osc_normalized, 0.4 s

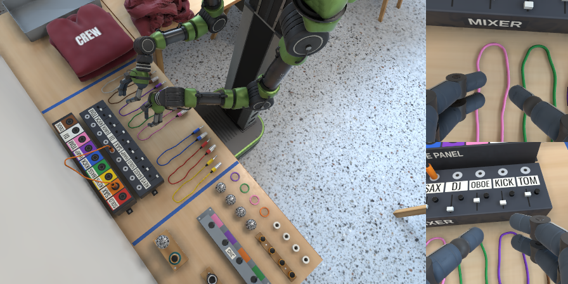R 522 -181 905, 73 -4 -68, -1 -100 4, 25, tips 0 -22 146, 12 21 147, -12 21 147. L 494 -56 846, 45 0 -89, -3 -100 -2, 22, tips 0 20 145, 12 -19 147, -12 -19 147. Base. Camera 695 475 2020, -29 -22 -93, -77 63 9

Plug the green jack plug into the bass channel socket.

[-0.251, -0.285, -0.019, 0.027, 0.334, -0.047, 0.60, 0.000, 0.000, 0.000, 0.000, 0.000, 0.000, 0.000, 0.000, 0.000, -0.455, -0.293, -0.136, 0.010, 0.416, -0.020, 0.65, 0.000, 0.000, 0.000, 0.000, 0.000, 0.000, 0.000, 0.000, 0.000, 0.000, 0.000, 0.000]
